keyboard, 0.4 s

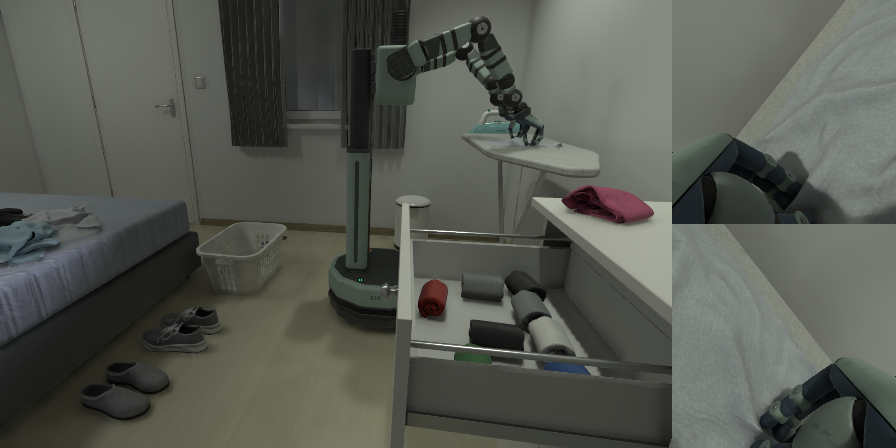R 796 174 1552, 1 100 0, 98 -1 -19, 9, tips 12 22 104, 18 42 106, 4 45 105, -10 41 103. L 841 174 1790, 0 100 -2, -98 0 18, 10, tips 12 -25 105, 18 -48 106, 4 -49 105, -11 -44 102. Base. Camera 1066, 0 32 95, 100 0 0

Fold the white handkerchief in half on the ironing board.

R> f1 x7 thumb 1 5 -1 middle 0 -2 -1 L> a1 r1 x10 thumb 0 -7 1 index 0 6 0 middle 0 6 0 ring 0 4 0
